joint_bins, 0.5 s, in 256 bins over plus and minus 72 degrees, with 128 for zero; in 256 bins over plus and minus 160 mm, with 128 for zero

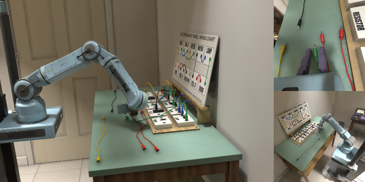R joints 11 60 -25 83 21 116 -15, 579 -101 837, -11 82 -56, 99 13 -1, 21. Torso joints 473. Base. Camera 468 -1476 1304, 11 96 -25, 99 -12 -6

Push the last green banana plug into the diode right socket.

129 129 129 130 129 126 125 59 128 128 128 128
